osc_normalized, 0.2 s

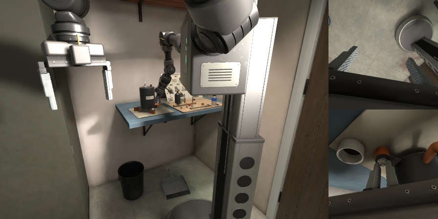R 305 -598 56, 45 4 -89, -10 99 -1, 13. L 401 300 283, 0 0 -100, -73 -69 0, 110. Base. Camera 206 649 356, 2 -96 -28, -100 -1 -3

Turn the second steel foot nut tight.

[-0.004, -0.003, 0.000, -0.004, 0.000, -0.141, 1.00, 0.000, 0.000, 0.000, 0.000, 0.000, 0.000, -1.00, 0.000, 0.000, 0.000]
